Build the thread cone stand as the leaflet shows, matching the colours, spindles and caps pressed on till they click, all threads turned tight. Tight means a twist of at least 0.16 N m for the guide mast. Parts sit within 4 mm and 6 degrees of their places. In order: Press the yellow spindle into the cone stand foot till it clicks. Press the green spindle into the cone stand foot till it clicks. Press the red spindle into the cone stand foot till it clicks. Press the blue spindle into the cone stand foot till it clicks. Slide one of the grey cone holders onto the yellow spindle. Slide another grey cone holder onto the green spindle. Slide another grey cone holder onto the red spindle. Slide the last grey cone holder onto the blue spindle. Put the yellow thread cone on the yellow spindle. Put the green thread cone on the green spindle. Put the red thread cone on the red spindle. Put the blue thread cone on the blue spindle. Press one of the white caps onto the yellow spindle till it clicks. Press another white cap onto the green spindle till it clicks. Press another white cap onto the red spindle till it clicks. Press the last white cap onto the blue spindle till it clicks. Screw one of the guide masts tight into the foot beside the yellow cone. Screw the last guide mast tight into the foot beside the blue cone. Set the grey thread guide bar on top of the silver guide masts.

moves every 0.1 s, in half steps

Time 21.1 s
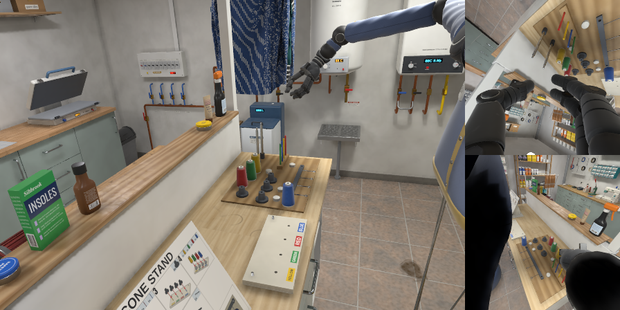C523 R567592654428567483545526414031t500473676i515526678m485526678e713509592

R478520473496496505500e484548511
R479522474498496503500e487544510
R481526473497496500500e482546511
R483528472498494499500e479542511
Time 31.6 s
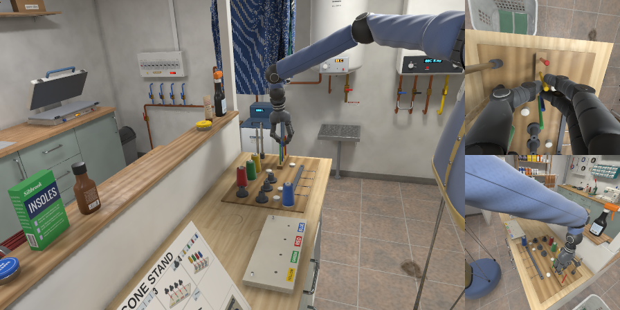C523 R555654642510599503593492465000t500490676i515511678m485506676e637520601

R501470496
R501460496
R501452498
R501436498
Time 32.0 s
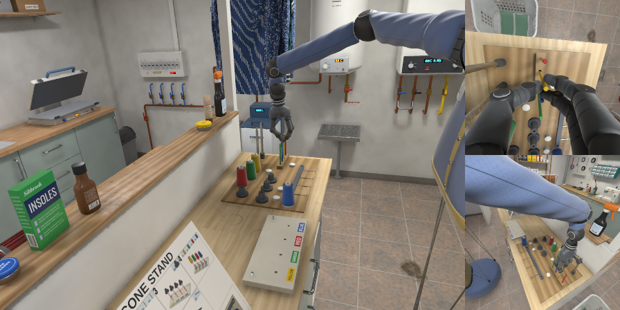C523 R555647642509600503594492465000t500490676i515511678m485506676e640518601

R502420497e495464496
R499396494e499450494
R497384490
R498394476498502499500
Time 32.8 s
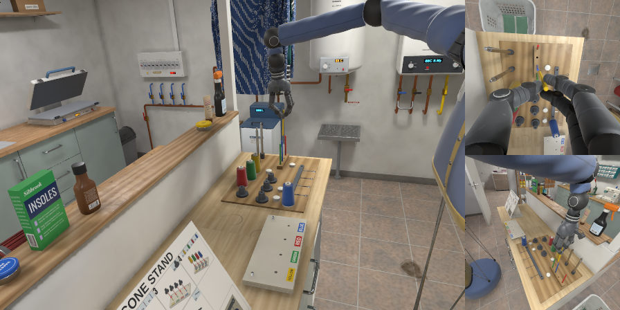C523 R553613629509600503592493462000t500490676i515511678m485506676e647504601

R480488374498512499500e485490496
R479504366498514499500e478492496
R477512365498514499500e469490494
R479516366498514499500e462494494
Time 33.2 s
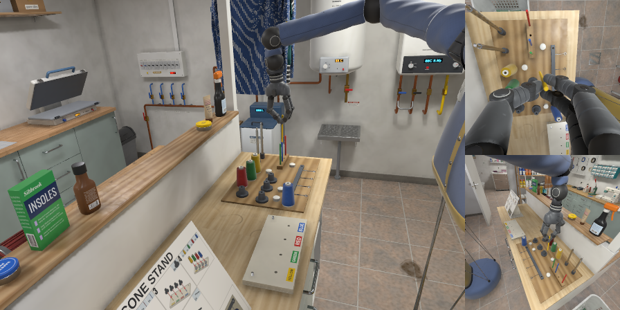C523 R548613603510599502588492453000t500490676i515511678m485506676e644501600

R479518366498512499500e459500494
R479518366497512500500e455504493
R480520364497514500500e449504491
R478518363497514500500e441504488
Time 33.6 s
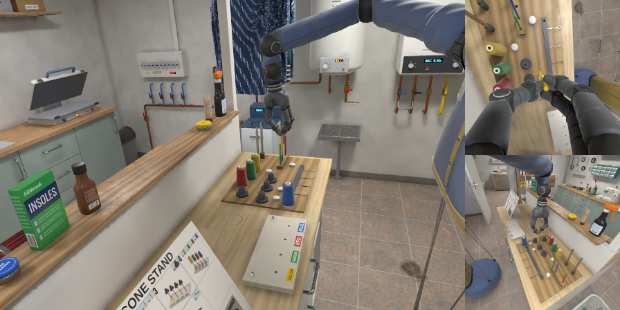C523 R543617576510599502583492445000t500490676i515511678m485506676e634500598

R478518363497512500500e434508485
R477518365497512500500e431506482
R477520365497514500500e427506480
R478518363497514500500e423508476
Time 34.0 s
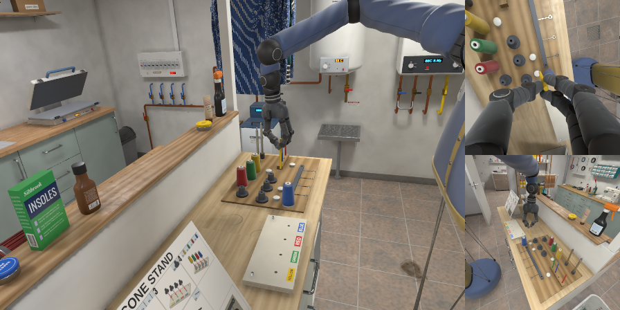C523 R538621548510599501578492438000t500490676i515511678m485506676e619500594

R480520364497512500500e419508471
R480518364497512500500
R478520363497514500500
R478518363499514502500e409518458
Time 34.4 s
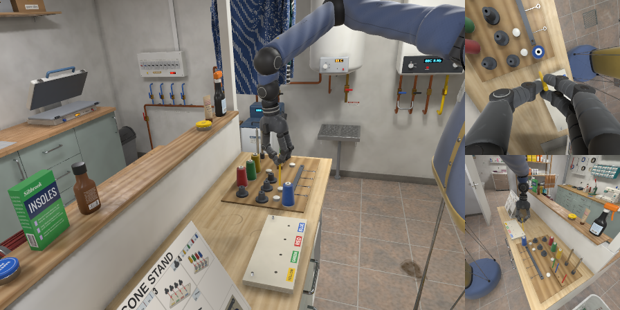C523 R534625521510599499572492431000t500490676i515511678m485506676e600501586

R480518364499512502500e404514447
R478518363497512500500e407518447
R479520366498514499500e406524441
R479518366497514500500e408524435
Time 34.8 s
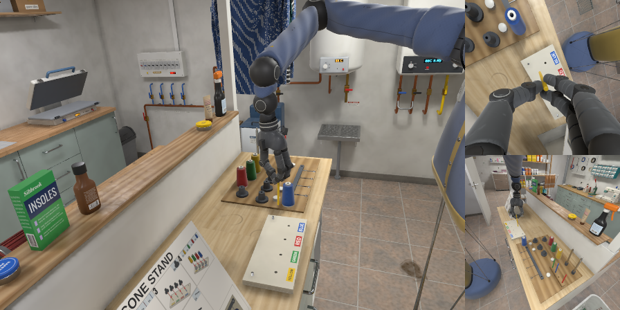C523 R529630493510599499565492424000t500490676i515511678m485506676e578503573

R479518366499512502500e409526428
R480516367499512502500e414524427
R480518367499512502500e417530421
R479520369499512502500e421532419
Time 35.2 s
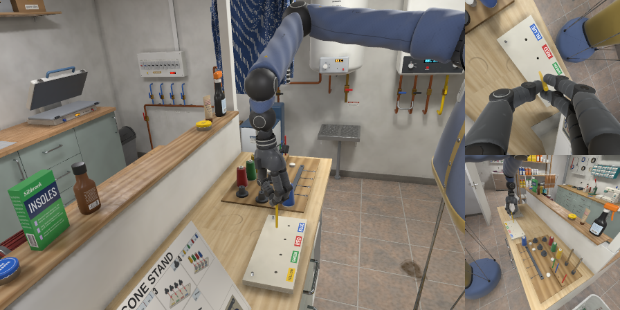C523 R524634466510599498558493419000t500490676i515511678m485506676e559508556

R481524370498512499500e425536418
R483526387498512499500t500504499i500492497m500499500e436534422
R487528408499510502500
R492524441
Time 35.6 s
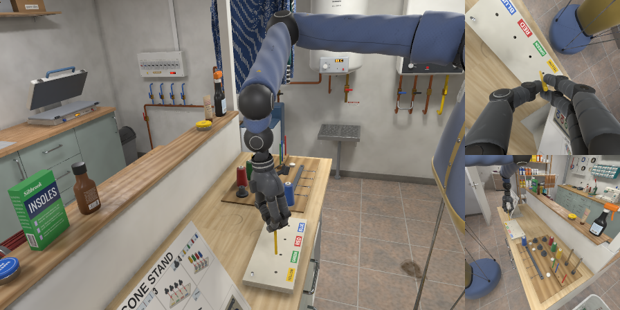C523 R520639444511599497551492414000t500490676i515510678m485506676e544514538

R499522469499502502500
R500512487
hold
hold
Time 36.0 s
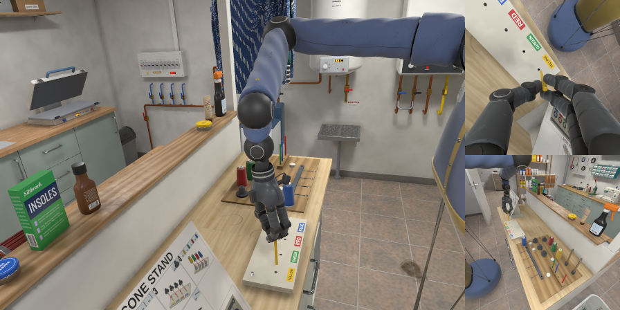C523 R520643438510599496550492414000t500490676i515510678m485506676e542518535

hold
hold
hold
R501500498
hold
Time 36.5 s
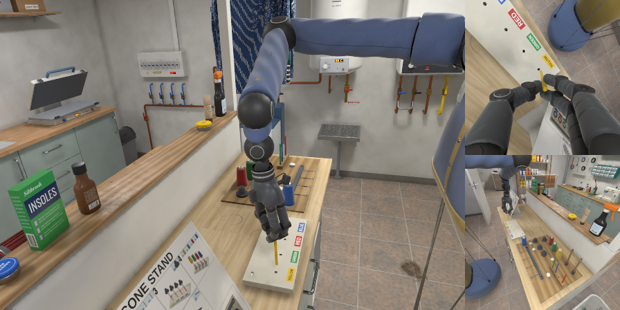C523 R519643438510599496550492414000t500490676i515510678m485506676e542518535

hold
hold
R503508500
R503516502500500503500
R503522502
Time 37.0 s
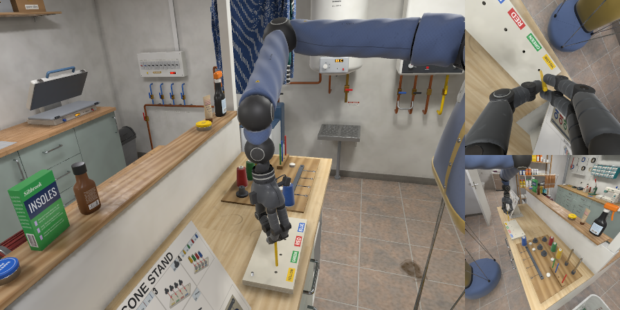C523 R520645438510599496550492414000t500490676i515510678m485506676e542519536

R500522503502500504500
R500522500
R501518498
R502516497
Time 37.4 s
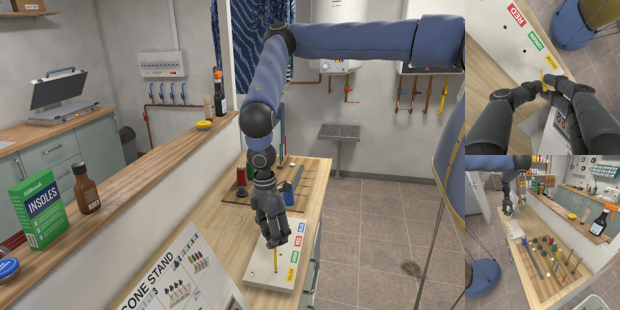C523 R519650439508600497550494414000t500490676i515510678m485505676e541522535

R502514497
R502512497499500502500
R502512497
R501512498
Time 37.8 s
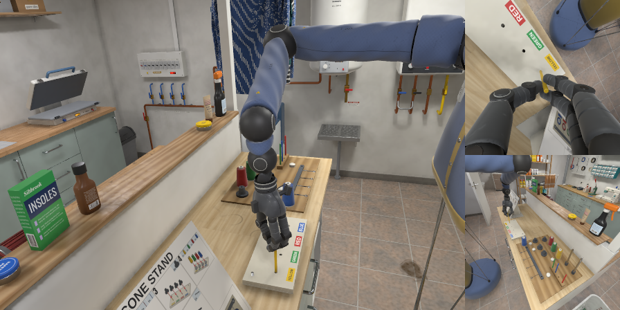C523 R520653439507600496550493414000t500491676i515510677m485506676e542525536

hold
Rt500504498i500498499
Rt500505498i500498500m500498500
R502496497
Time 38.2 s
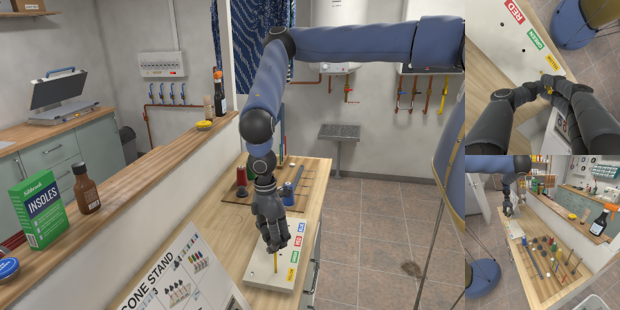C523 R519654439507600496550493414000t500492675i515506676m485506676e542525536

hold
Rt500506497i500496498m500496498
R501500498t500512494i500491496m500491496
Rt500515492i500489495m500489495
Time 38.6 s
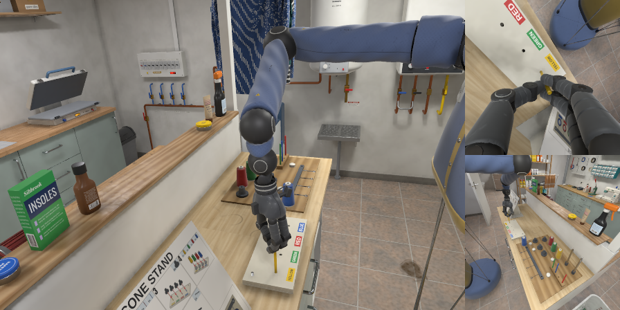C523 R520654439507600496550493414000t500494675i515505676m485505676e542525536

R502502497t500508496i500494498m500494498
R501502496t500502499i500499500m500499500
R502506497t500498501i500502501m500502501
R501508498m500502501
